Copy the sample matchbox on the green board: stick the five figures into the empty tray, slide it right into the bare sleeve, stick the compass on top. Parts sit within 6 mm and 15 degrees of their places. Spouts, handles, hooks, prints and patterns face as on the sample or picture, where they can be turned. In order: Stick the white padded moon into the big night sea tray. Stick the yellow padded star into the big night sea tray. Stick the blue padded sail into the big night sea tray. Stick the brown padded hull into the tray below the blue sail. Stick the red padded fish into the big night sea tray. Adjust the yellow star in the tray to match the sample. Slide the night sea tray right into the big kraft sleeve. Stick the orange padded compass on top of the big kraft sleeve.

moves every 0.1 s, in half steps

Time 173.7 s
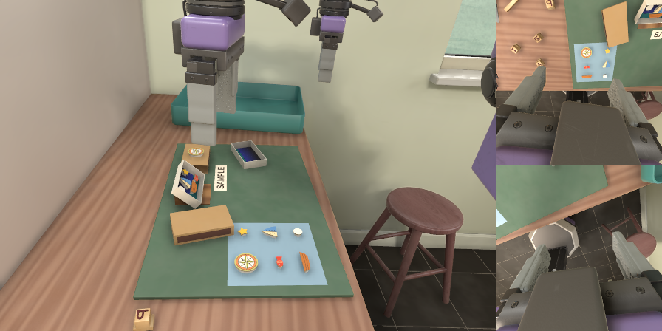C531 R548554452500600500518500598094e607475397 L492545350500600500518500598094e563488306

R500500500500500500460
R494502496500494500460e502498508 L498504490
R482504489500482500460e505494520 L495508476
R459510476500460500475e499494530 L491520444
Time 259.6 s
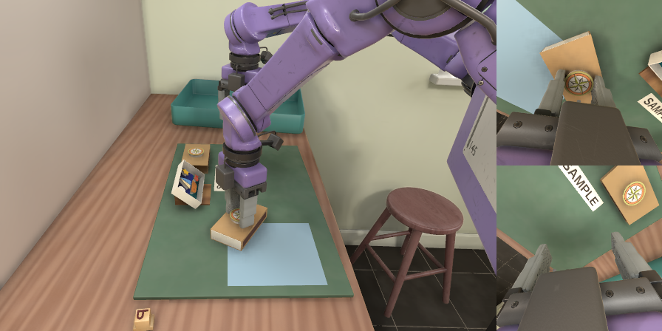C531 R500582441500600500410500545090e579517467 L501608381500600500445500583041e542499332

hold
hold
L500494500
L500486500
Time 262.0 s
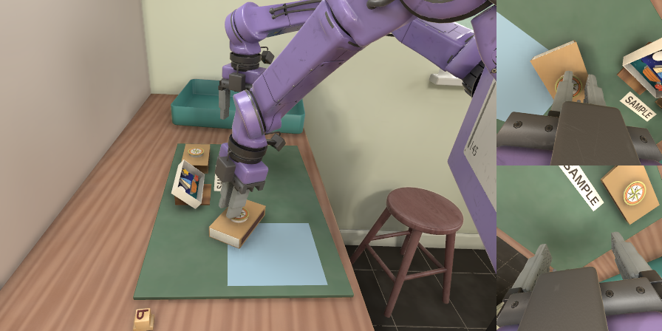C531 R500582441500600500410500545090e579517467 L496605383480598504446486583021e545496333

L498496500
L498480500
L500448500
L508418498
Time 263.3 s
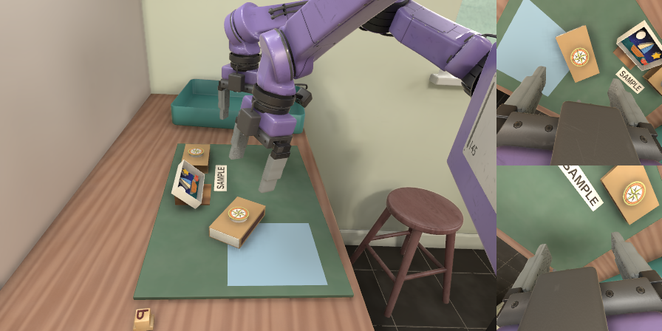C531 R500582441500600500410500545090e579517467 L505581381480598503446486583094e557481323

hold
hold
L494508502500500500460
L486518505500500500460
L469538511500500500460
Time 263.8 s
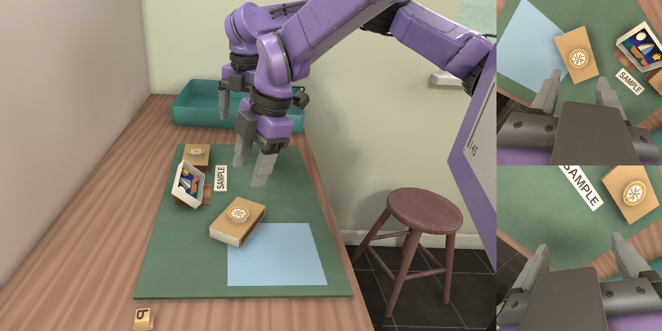C531 R500582441500600500410500545090e579517467 L504583382481598503446487583052e556482323

L457554516500500500467
L453568516
L457574514
L472572509
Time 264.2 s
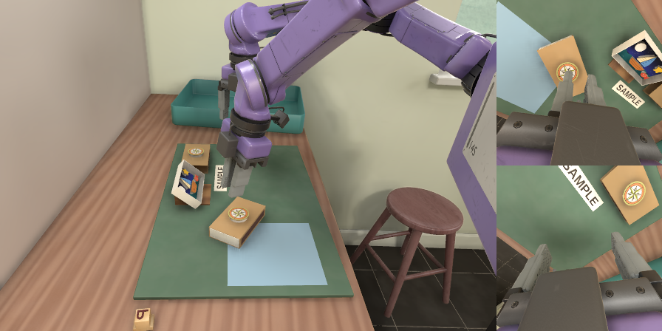C531 R500582441500600500410500545090e580517467 L496595384481598503446487583021e549490329

L486568505
L496552502502500502500
L500536500e488518507
L500522500
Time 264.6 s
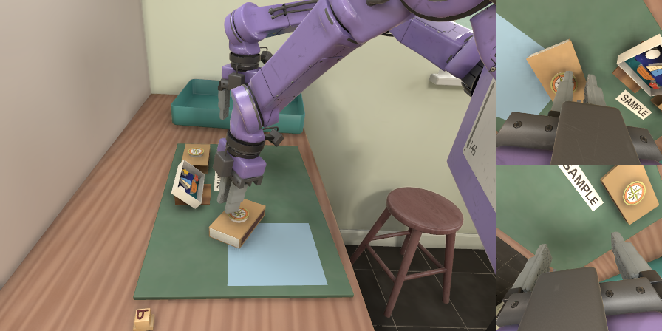C531 R500582441500600500410500545090e579517467 L495604385480598504446486583021e546495333

L500514500
L500512500
L500510500
hold
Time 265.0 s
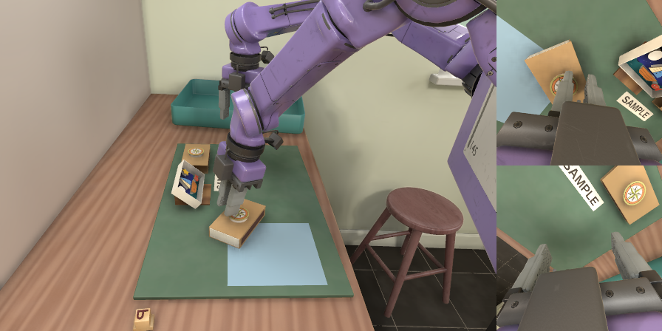C531 R500582441500600500410500545090e579517467 L495605385480598504446486583021e545496333

L502508500
L500508500
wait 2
L500496500
L500478500
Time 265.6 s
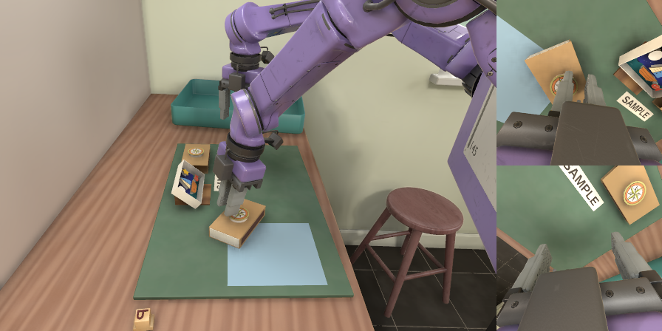C531 R500582441500600500410500545090e579517467 L495605385480598504446486583020e545496333

L502446500
L508416498
L528398493
L547398488500500500540
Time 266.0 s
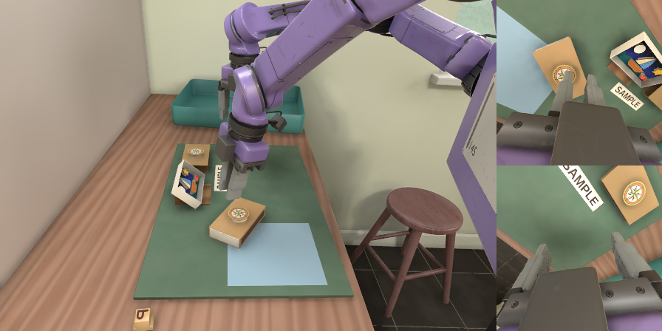C531 R500582441500600500410500545090e579517467 L496593385480598504446486583021e549490329

L551420486500500500540
L543444488500500498540e533462470
L526472493498500498534e515482481
hold
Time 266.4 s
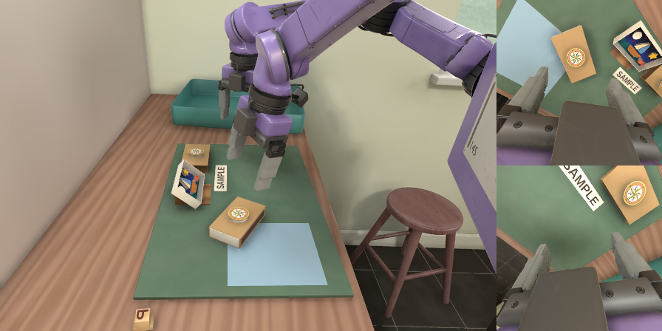C531 R500582441500600500410500545090e579517467 L504581383480598504446486583094e557482324

hold
L500500500
hold
hold
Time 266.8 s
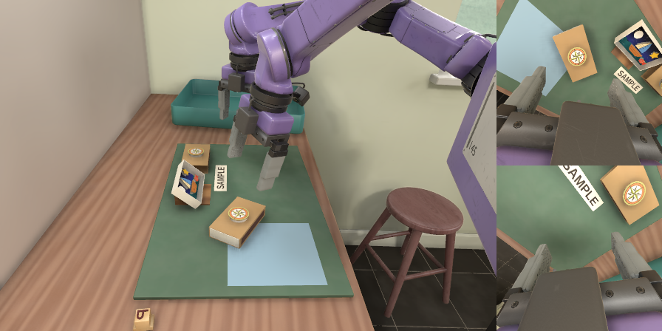C531 R500582441500600500410500545090e579517467 L504581383481598503446486583094e557482323

hold
hold
hold
hold
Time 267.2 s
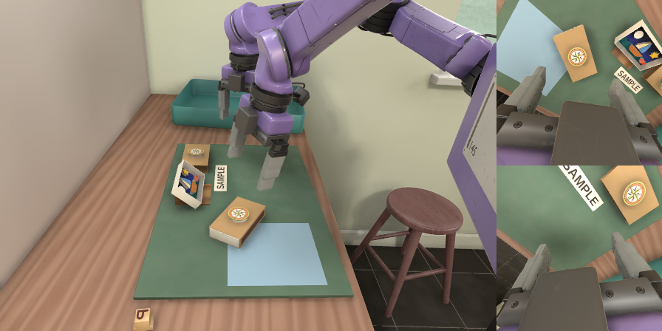C531 R500582441500600500410500545090e579517467 L504581383481598503446487583094e557482323

hold
hold
hold
hold
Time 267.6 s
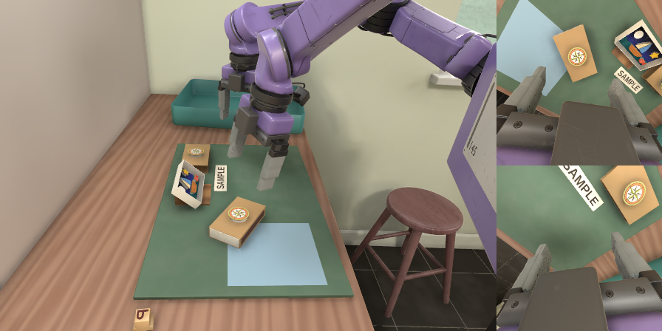C531 R500582441500600500410500545090e579517467 L504581382481598503446486583094e556482323

done
